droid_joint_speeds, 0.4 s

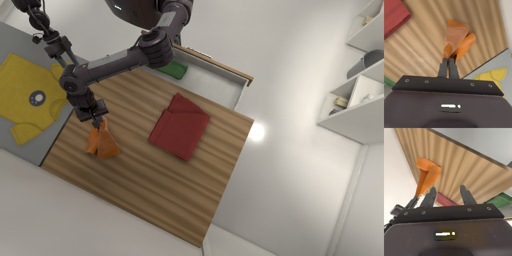R joints 116 81 -112 136 -51 2 33, 434 -166 1053, 40 49 -78, -80 -24 -56, 60. L joints 117 14 -117 75 -72 21 20, 603 78 1066, 18 0 -98, 74 -65 14, 4. Torso joints 753. Base. Camera 637 533 2011, -18 -8 -98, -42 91 0

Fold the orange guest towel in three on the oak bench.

[-0.04, 0.15, 0.01, -0.10, 0.19, 0.35, 0.34, 0.43, 0.42, 0.11, -0.10, 0.32, 0.01, 0.26, 0.61, 1.00, -0.003, 0.000, 0.000, 0.000]
